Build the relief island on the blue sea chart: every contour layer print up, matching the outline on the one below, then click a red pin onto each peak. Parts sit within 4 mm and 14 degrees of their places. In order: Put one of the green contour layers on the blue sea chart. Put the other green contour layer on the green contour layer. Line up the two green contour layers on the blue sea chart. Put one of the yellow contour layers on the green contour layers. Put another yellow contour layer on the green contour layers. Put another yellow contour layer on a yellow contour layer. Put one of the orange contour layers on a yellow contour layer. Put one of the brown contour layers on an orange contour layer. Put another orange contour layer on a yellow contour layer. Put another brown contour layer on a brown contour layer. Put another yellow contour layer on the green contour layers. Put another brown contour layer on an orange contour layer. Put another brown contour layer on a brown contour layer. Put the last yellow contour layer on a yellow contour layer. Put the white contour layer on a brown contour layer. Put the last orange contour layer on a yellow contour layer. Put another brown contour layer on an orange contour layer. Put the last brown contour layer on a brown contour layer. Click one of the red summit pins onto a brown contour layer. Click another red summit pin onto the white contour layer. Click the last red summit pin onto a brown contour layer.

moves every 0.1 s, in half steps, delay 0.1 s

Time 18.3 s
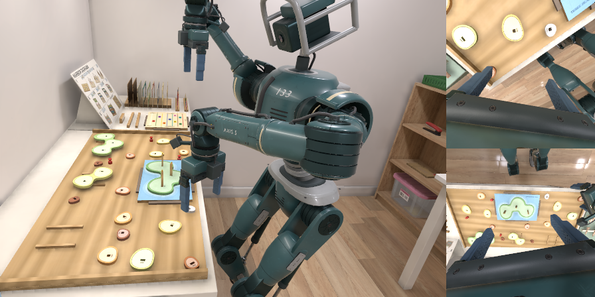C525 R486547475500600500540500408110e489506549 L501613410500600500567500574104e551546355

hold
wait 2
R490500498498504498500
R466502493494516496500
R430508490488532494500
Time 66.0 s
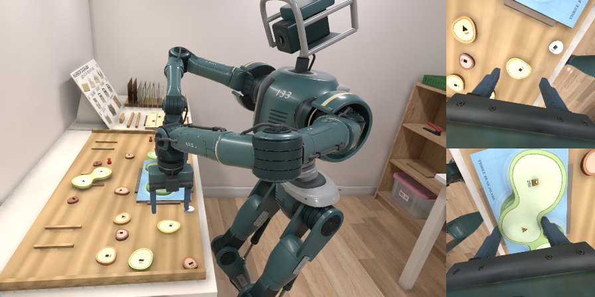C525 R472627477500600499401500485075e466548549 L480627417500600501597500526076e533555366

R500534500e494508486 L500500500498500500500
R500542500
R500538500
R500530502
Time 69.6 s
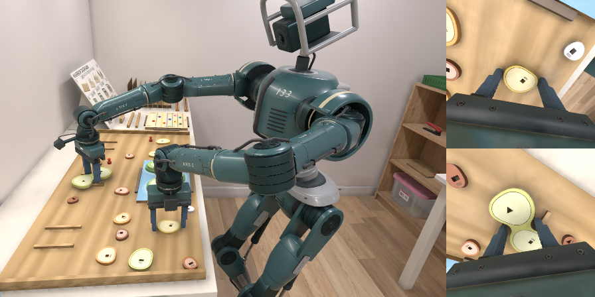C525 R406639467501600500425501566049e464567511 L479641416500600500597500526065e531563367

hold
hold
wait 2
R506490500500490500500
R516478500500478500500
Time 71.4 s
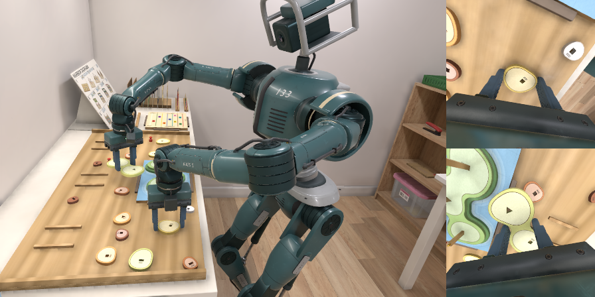C525 R436627468500600500435500424043e463553536 L479641416500600501597500526062e531563367

R556480501500414500500
R556480501500414498500
R556482501502414498500
R556484501502416500500
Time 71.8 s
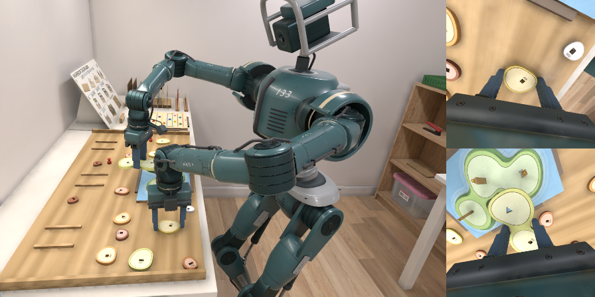C525 R448622468500600499494499400043e464550540 L479641416500600500597500526062e531563367

R556486499500414500500
R556488499500414498500
R552492499500420498500e502492502
R546498501500430500500
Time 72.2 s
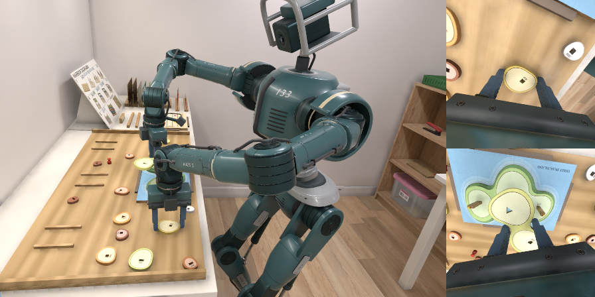C525 R460619468500600499555500416043e464549542 L479641416500600500597500526062e531563367

R534504501500446500500
R524510499500464500500
R512508500500482498500
hold
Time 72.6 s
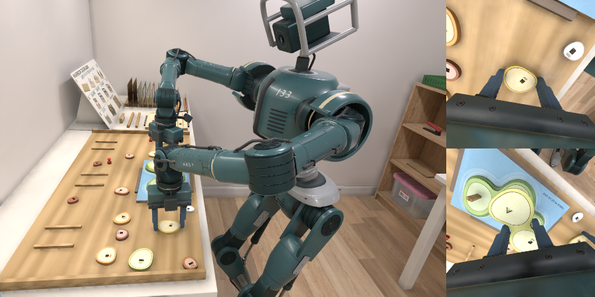C525 R468620469500600499584500445043e465549543 L479641416500600500597500526062e531563367

R500500500500500500500
hold
R500502500
R498508500
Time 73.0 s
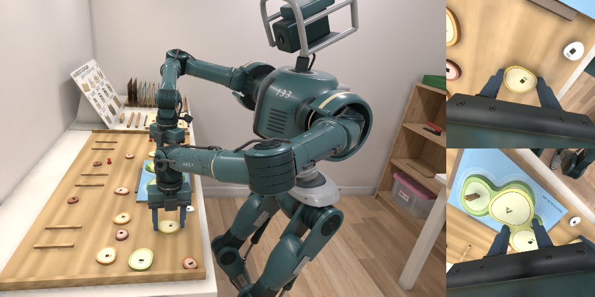C525 R469620469500600499585499448043e465549543 L479641416500600500597500526062e531563367

R498514500
R500514500
R500512500
hold
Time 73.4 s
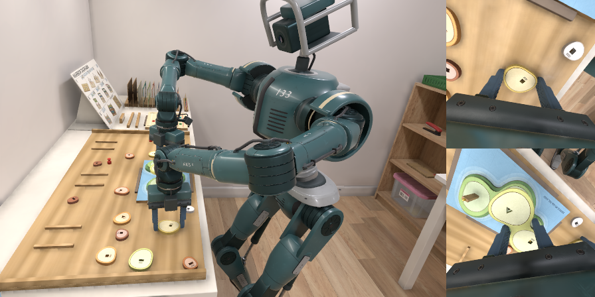C525 R469622469500600499585499448043e464551542 L479641416500600500597500526062e531563367

hold
R500500498
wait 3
R500502500
R500506500
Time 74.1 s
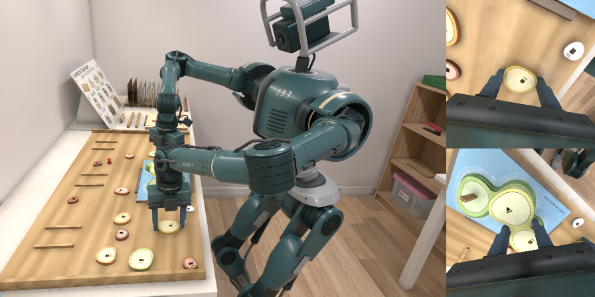C525 R469623468500600499585499448043e464551542 L479641416500600500597500526062e531563367

R500510500502500500500
R500510500
R500506500
hold
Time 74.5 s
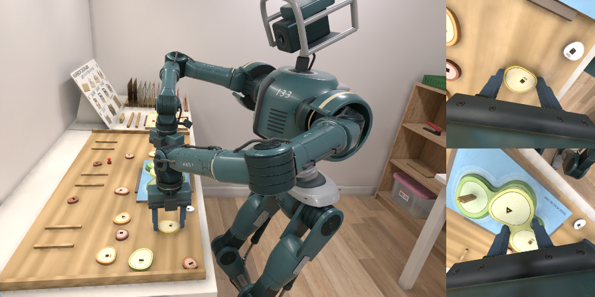C525 R469625468500600500585500448043e464552541 L479641416500600501597500526062e531563367

R500502500
hold
R500504500
R500516500
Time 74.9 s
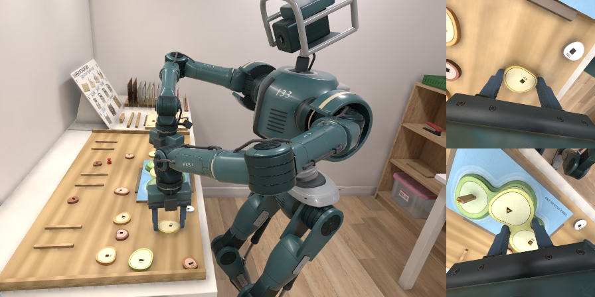C525 R469625468500600500585500448043e464552541 L479641416500600500597500526062e531563367

R500532500
R500540500
R500538500
R500526500
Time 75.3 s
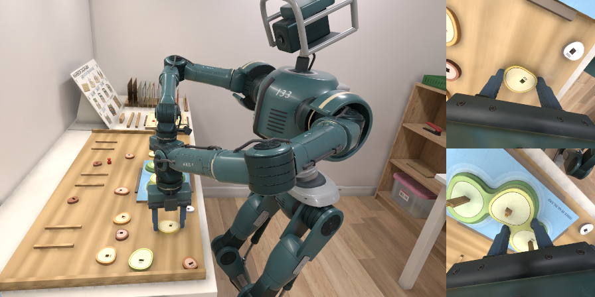C525 R469632468501600500585500448043e464555541 L479641416500600500597500526062e531563367

R500516500498500500514
hold
R500502500500500500500
hold
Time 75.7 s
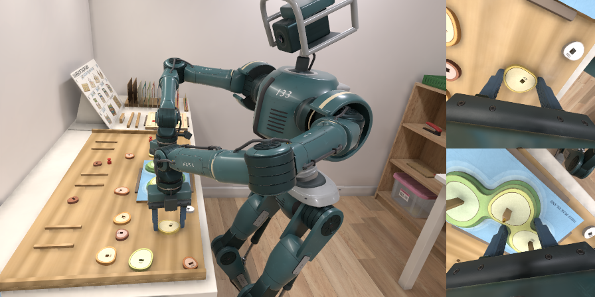C525 R469635468501600499585499448056e463557541 L479641416500600500597500526062e531563367

R500496500 L500500502500502500500
R498480504 L496486510500508500500
R496460510500504500518e504472516 L493470524500516500500
R493442534500518500500 L485458546500532500500
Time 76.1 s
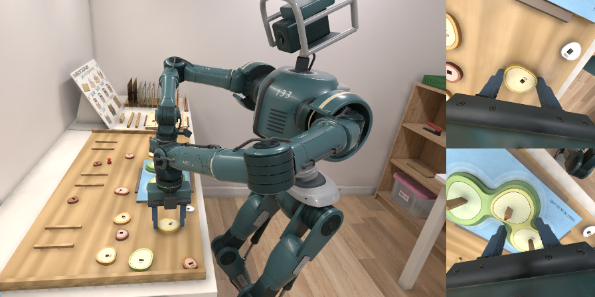C525 R469632469500600500585499447062e463556541 L479639418500600501598500522062e531562367

R487436562500530500500 L480454568500548500500
R480452590500544500500 L474448587500562500500e453472557
R474474613500554500500 L472444595500568500500
R473490623500560500500 L470442599500570500500
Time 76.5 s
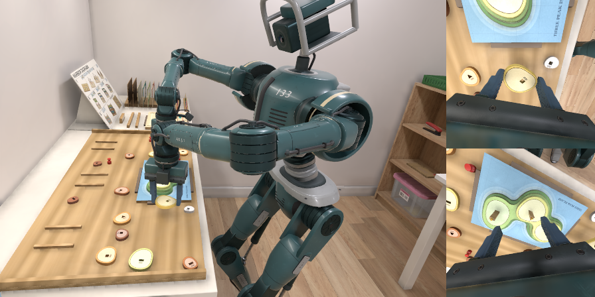C525 R465621484500600499568500427075e468550555 L474629433500600500599500484062e524558375

R473498625500562500500e564512607 L470446599500570500500
R475510625502560498500e570518598 L472460595500568502500
R475520623502560498500e572524584 L476480587502562502500
R473532621502560500500 L480498568502550500500
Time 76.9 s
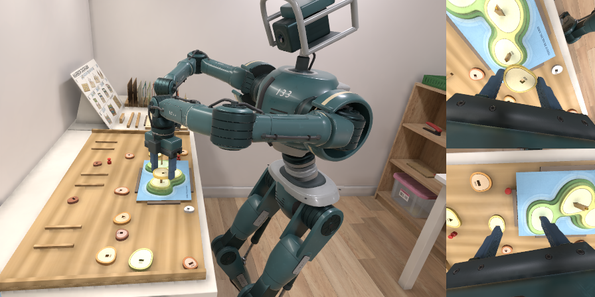C525 R459621511500600499530499405075e481553579 L468619454500600500578500437062e514554392

R473536619502558502500 L485508546500536500500
R475540619502556500500 L493508524500518500500
R477540617500556500500
R476536609500554500500
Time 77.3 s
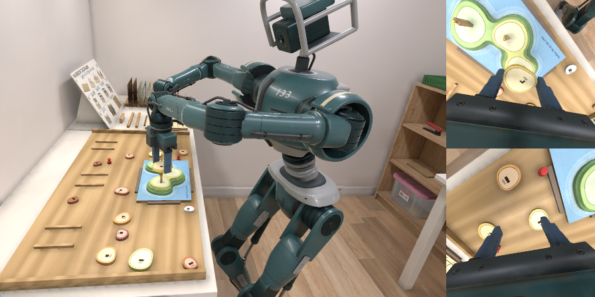C525 R453629536500600500486500401075e497560593 L466620462500600500562500422062e510556402

R480532594502546500500
R484530572502534500500
R489526546500524502500
R495516524
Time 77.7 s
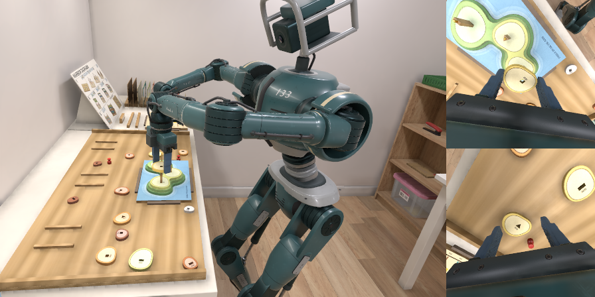C525 R449636555500600500456500410075e507563599 L466620462500600501563500422062e510556402

hold
R500500500502500500500
hold
hold
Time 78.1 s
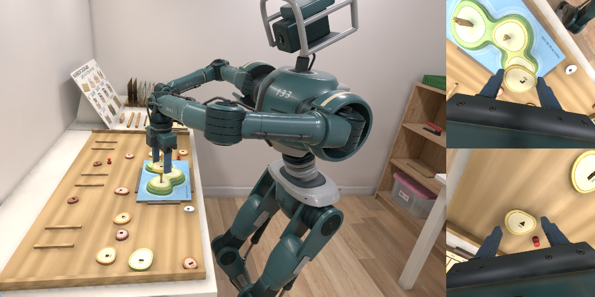C525 R449637556500600500454500411075e508563599 L466620462500600501563500422062e510556402

R500514500 L500508500
R498524498 L500514498
R498522500 L500518498
R500512500500500500473 L500516500
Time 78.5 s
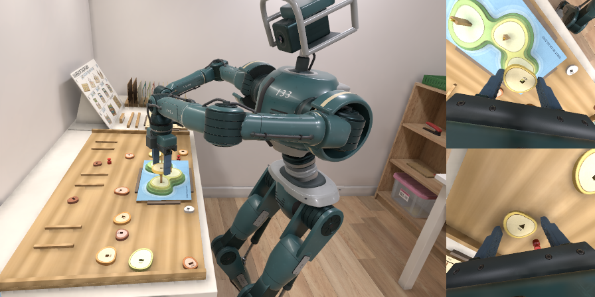C525 R448641556500600500454500411075e507563599 L466622462500600501563500422062e510557402

hold
L500502500
hold
hold
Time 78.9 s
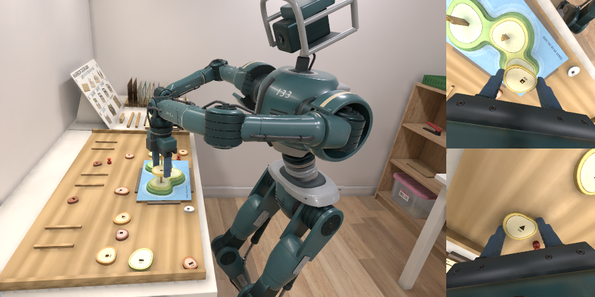C525 R448641556500600500454500411061e507563599 L466624462500600501563500422062e510558402

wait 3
L500516500
L500532500
L500538502e500514502
L498536502
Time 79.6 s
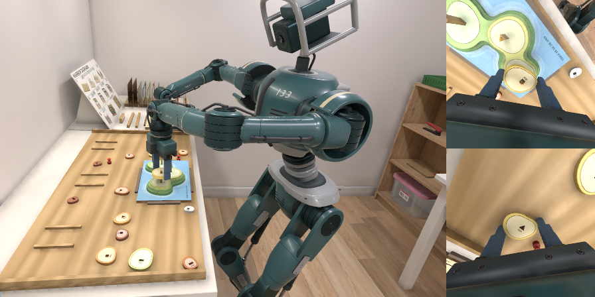C525 R448641556500600500454500411061e507563599 L466627462500600501563500422062e510560402

L500526500
L500516500500500500511
L500508500
hold
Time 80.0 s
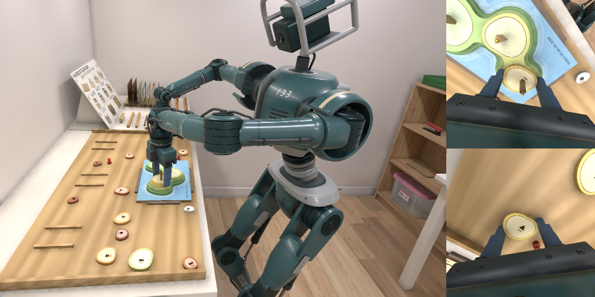C525 R448641556500600500454500411061e506563598 L466633462500600501563500422063e510562402

hold
R500500500 L500498498
R502486492500504500500 L498484496500502500500
R507470476500514500500 L494470490500502500490
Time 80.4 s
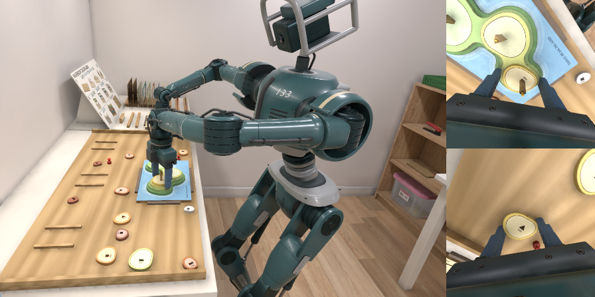C525 R449641556500600500453500412061e506563598 L466632462500600501563500422073e510562402

R515462446500530500500 L483472464500508500500
R522464417500544500500 L471486437500514500500
R528462395500556500500 L460502417500518500500
R531462385500564498500e443480465 L458514409500520500500e511506466
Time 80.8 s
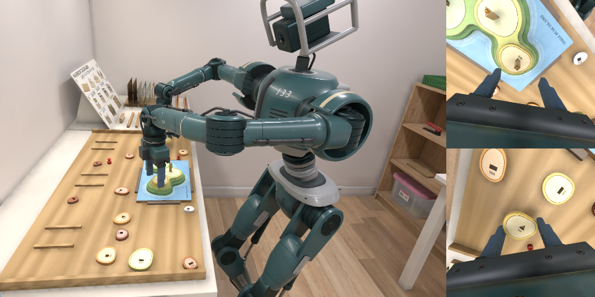C525 R452633543499600500433500426061e504562597 L461628452500600501556500417073e511560398

R533462381498568498500e433474455 L456522405500520500500e509510470
R533460379498568500500e429470444 L456526405500520500500e510518480
R533460381500568500500e427470434 L460526413500518500500e508520486
R533462381500568500500e424466420 L464522425500516502500
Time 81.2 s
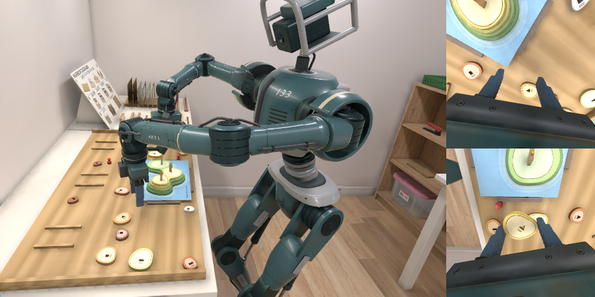C525 R460625517500600500406500467061e490557588 L452633432501600501544501410063e514563392

R535472379498570500500e428468412 L475524445498512502500
R535484377498570500500e432474399 L483522462498508502500
R531496385498564500500e442478397 L492514482
R528502399498558500500 L496504494500502500500
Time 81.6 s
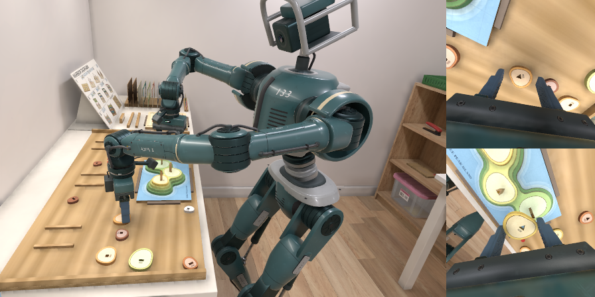C525 R468620491500600501401500517061e474550568 L447637422500600501536501407063e514567391

R520508426498544500500
R513516452498528500500
R506514478498514500500
L500500500
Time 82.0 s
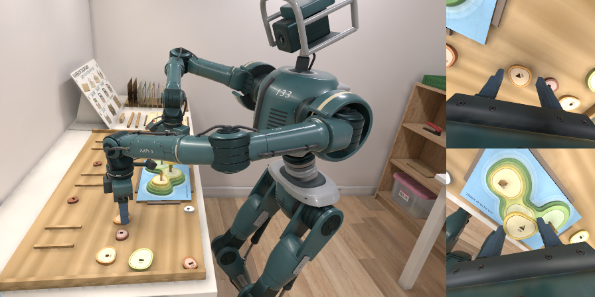C525 R472622477500600500410500543061e467549551 L446637422500600501536501407063e514567392

R500500500
hold
R500502500 L500502500
R500508502 L500514500500498500500
R500514502 L500524502500496500500
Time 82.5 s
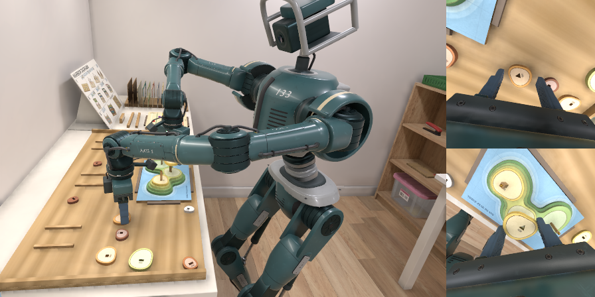C525 R472622477500600499410501544061e466549550 L446638422500600501536501407063e514567392

R500516502 L500520502
R500514500 L498512500500498500474
R500508500 L500506500
hold
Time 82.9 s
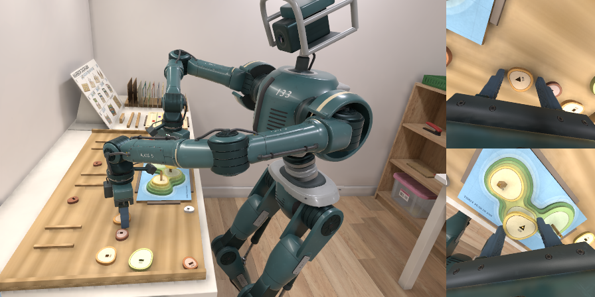C525 R472625477500600499410501544061e466551550 L446641422500600501538501407057e514569393

hold
hold
hold
R500524500
R500544500
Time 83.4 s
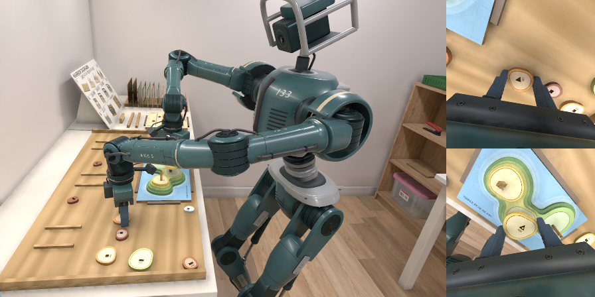C525 R472626477500600499410501544061e466551550 L446641422500600501538501407048e514569393

R500540500
R500520500500500500510
R500508500
hold
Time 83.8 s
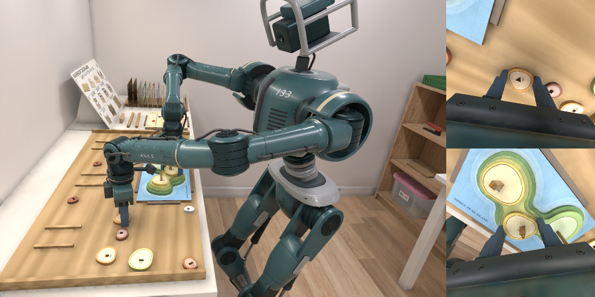C525 R472633477501600499410501544061e465555549 L446641422500600501538501407048e514569392

R498502500
R498498500 L500500502
R496480502 L504486510500496500500
R492458504500500500484 L511468524500490500500
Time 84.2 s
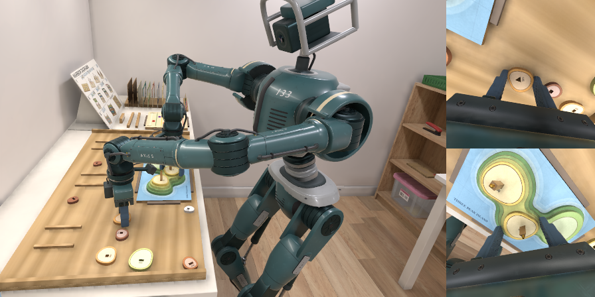C525 R472632477501600500410501544071e465555549 L446641422500600501538501408048e514569393

R476440519500502500500 L519456546500478500500
R455438537 L528452567500466500500
R427460560500504500500e523486553 L536446587500458500500e492460510
R410488574e525498557 L540442595500454500500e492456520
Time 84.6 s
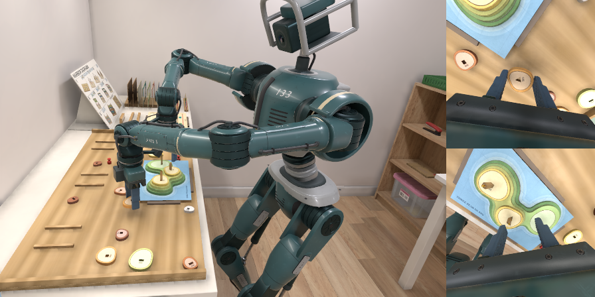C525 R464621483500600499411500545055e468550555 L451632433500600500555501417048e514565392

R400504580500504500500e523508551 L542442599500452498500e491460532
R400514580502504500500e519514542 L544446601500452498500e491468536
R404534578502504500500e513520528 L546462605500450500500e485474548
R412554574500504500500e506524516 L546482607502446500500e483484556
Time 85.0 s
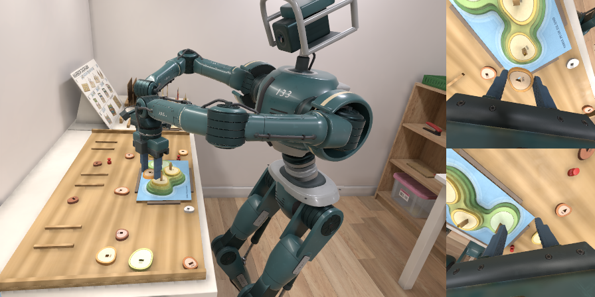C525 R443622499501600500412501548055e473551566 L461620455500600500581500441048e512556398

R419558566500504502500 L542500603502450500500e485496558
R427554558 L538508591502456500500e487502556
R447546541500502502500 L530516567500466500500e491506546
R467538527 L521520544500476500500e495510530
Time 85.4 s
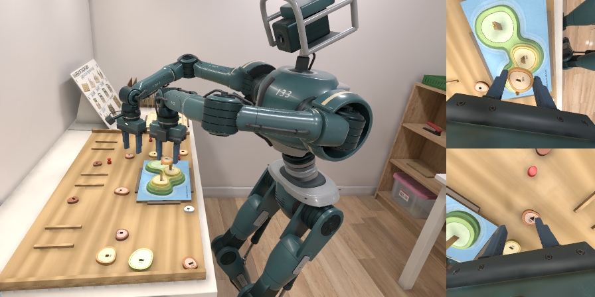C525 R426634513501600500413501550055e473556568 L470620475500600500596500472048e509554410

R484522510 L510514522502488500500e496508516
R494508502 Le500498502
hold
hold
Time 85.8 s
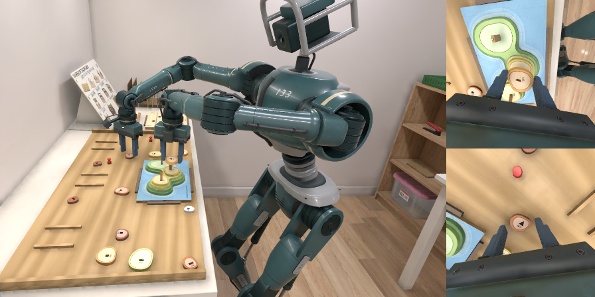C525 R423638515500600499414501550055e473559567 L472622479500600501598500480048e508555414

R500514500502502500500 L500508500
R500524500502504500500 L500514500
R500522500 L500518500
R500512500500500500474 L500514500
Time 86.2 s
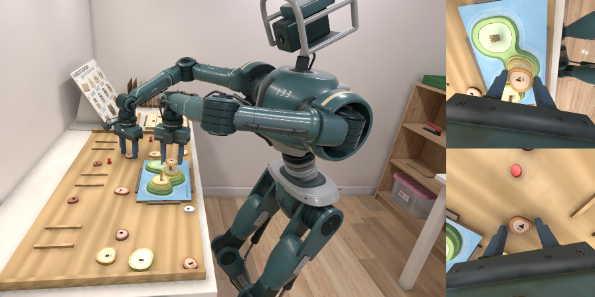C525 R423641515500600500414500552055e472559566 L472624479500600501598500480048e508556414

L500508500
hold
hold
hold
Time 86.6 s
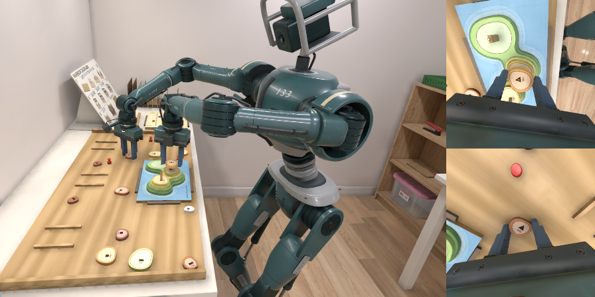C525 R423641515500600500414500551041e472560566 L472626479500600501598500480048e508557414

hold
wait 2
L500516500
L500530500
L500528500
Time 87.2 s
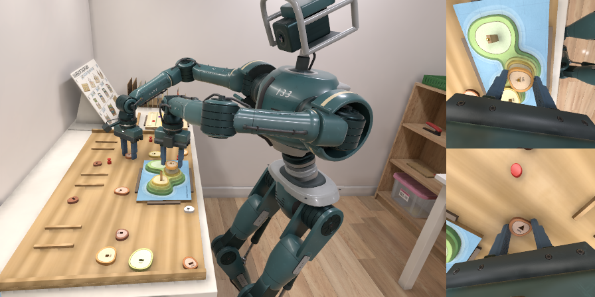C525 R423641515500600500414500551040e472560566 L472628479500600501598500480048e508557414

L498518500500500500511
hold
hold
hold
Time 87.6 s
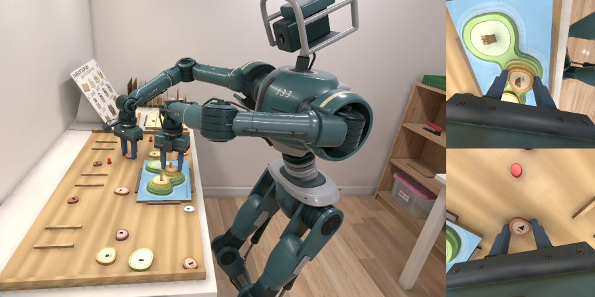C525 R423641515500600500414500551040e472560566 L472631479500600501598500480048e508560414

hold
hold
R500500500 L500498500
R508486494 L498482494
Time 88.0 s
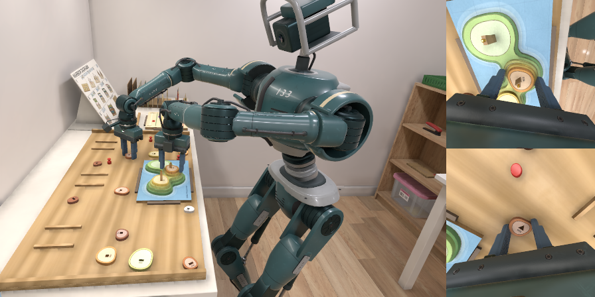C525 R423641515500600500414500551040e472560566 L472631479500600501598500479059e508560414

R518470486 L496466482500498500500
R537458469 L487474450500494500500
R555456453 L478492416500490500500
R571452442 L472506391500488500500e516494428
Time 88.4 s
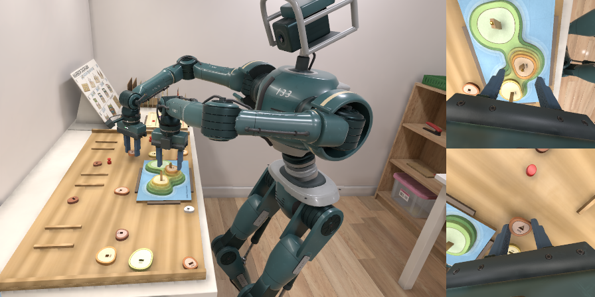C525 R429635511500600500414500551040e473558567 L470626472500600501598500482059e508557410

R579448436 L469512379500488498500
R581446434 L467512377500488500500
R583450434 L467514375500488500500
R586468430e485474466 L467516375498488500500
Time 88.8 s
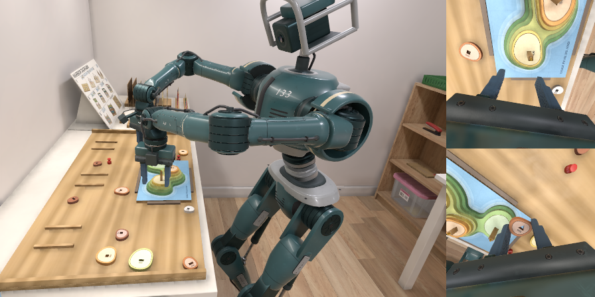C525 R446624497500600500414500552040e473553567 L463628446500600501600500491059e513558394

R588486428 L467516375498486500500
R583498432498498498500 L467516377500486500500e525506457
R573502440 L469514377500488500500
R557506455 L467512377500488500500
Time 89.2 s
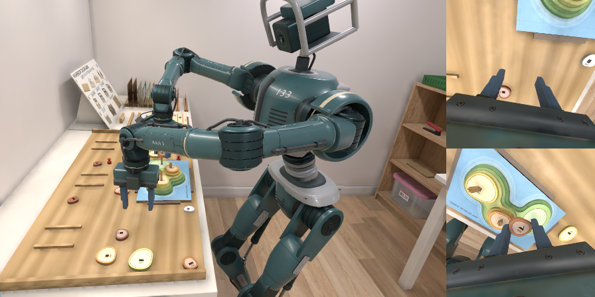C525 R464621483500600500414500551040e469549558 L456632420500600501600500501059e518560383

R539510469500500500500 L467514377500486500500
R520508484 L469514387498488500500
L476514401498490500500
L480516426498492500500
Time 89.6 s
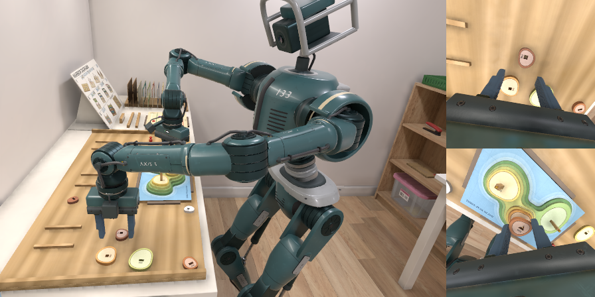C525 R471622477500600500414500551040e466550551 L449635394500600501600500510059e521564379

L487518450500494500500
R500500500 L491512476
L498504492
L500500500498500502500
